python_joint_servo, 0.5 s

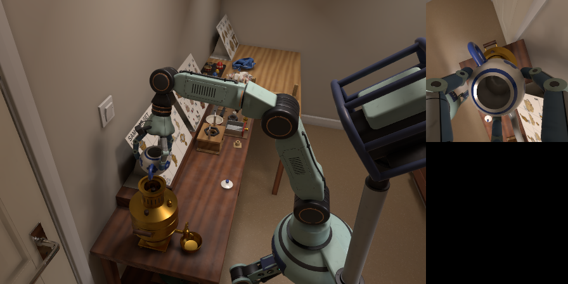R joints 25 10 67 22 89 49, 488 -117 387, 17 25 -95, 32 -93 -19, 93, tips 0 -56 146, 47 27 147, -46 27 147. Torso joints 144. Base. Camera 474 652 1039, -17 -78 -61, -98 17 6
arm.servo_j([0.428, 0.183, 1.163, 0.386, 1.557, 0.850])
arm.gripper.move(0.093)
arm.move_thumb(0.000, -0.056, 0.146)
arm.move_index(0.047, 0.027, 0.147)
arm.move_middle(-0.046, 0.027, 0.147)
torso.move(0.144)
base.move(0.000, 0.000, 0.000)

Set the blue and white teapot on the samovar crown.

arm.servo_j([0.388, 0.187, 1.263, 0.433, 1.449, 1.009])
arm.gripper.move(0.078)
arm.move_thumb(0.000, -0.036, 0.144)
arm.move_index(0.023, 0.012, 0.143)
arm.move_middle(-0.024, 0.014, 0.143)
